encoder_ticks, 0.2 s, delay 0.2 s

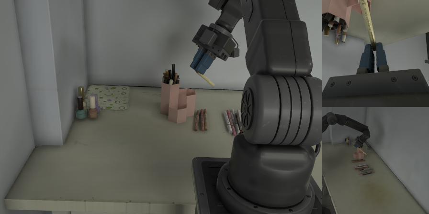R joints 0 51 69 29 82 32, 492 43 176, -30 49 -82, -70 -70 -17, 9. Camera -385 164 492, 89 -2 -45, 0 -100 4
2053,2627,2828,2383,2979,2408,9

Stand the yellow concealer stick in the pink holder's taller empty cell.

2102,2684,2713,2643,3087,2589,8
